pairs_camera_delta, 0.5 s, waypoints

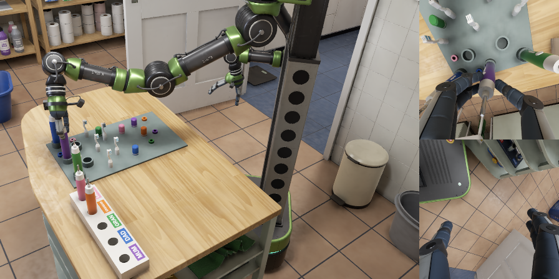R 72 -215 2070, -42 70 57, -90 -41 -16, 126, tips 0 -75 146, 12 74 147, -12 74 147. L -503 -24 1411, -8 77 63, 20 63 -75, 18, tips 0 17 145, 12 -18 147, -12 -18 147. Base. Camera 1806, 6 -80 -59

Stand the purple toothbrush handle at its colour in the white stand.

R: position x=+0 y=+0 z=+0 index index_x=+0 index_y=+0 index_z=+0 middle middle_x=+0 middle_y=+0 middle_z=+0 | L: position x=+14 y=+13 z=-92 rotation rx=-0.6 ry=+2.8 rz=+1.9 grip=-15 thumb thumb_x=+0 thumb_y=-16 thumb_z=-7 index index_x=+0 index_y=+15 index_z=-5 middle middle_x=+0 middle_y=+14 middle_z=-5 | base forward=+0 left=+0 turn_left=+0.0
